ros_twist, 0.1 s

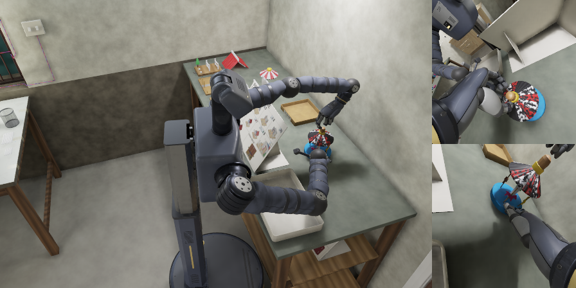R 522 201 20, 0 0 -100, 56 83 0, 28, tips 56 104 74, 27 141 101, 4 153 102, -18 145 98, -40 120 89. L 584 351 194, 0 0 -100, 92 40 0, 38, tips 15 -20 124, 24 -73 125, 6 -74 125, -10 -40 67, -21 -39 59. Base. Camera -22 -912 1273, 4 74 -68, 100 -8 -3

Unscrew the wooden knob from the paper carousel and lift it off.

right_twist: {linear: {x: -0.005, y: 0.018, z: -0.047}, angular: {x: 0.00, y: 0.00, z: 0.00}}
right_gripper: {position: 0.028}
right_thumb: {thumb_x: 0.000, thumb_y: 0.000, thumb_z: 0.000}
right_index: {index_x: 0.000, index_y: 0.000, index_z: 0.000}
right_middle: {middle_x: 0.000, middle_y: 0.000, middle_z: 0.000}
right_ring: {ring_x: 0.000, ring_y: 0.000, ring_z: 0.000}
right_little: {little_x: 0.000, little_y: 0.000, little_z: 0.000}
left_twist: {linear: {x: -0.002, y: -0.003, z: -0.055}, angular: {x: 0.00, y: 0.00, z: 0.00}}
left_gripper: {position: 0.039}
left_thumb: {thumb_x: 0.000, thumb_y: 0.000, thumb_z: 0.000}
left_index: {index_x: 0.000, index_y: 0.000, index_z: 0.000}
left_middle: {middle_x: 0.000, middle_y: 0.000, middle_z: 0.000}
left_ring: {ring_x: 0.000, ring_y: 0.000, ring_z: 0.000}
left_little: {little_x: 0.000, little_y: 0.000, little_z: 0.000}
cmd_vel: {linear: {x: 0.000, y: 0.000}, angular: {z: 0.00}}
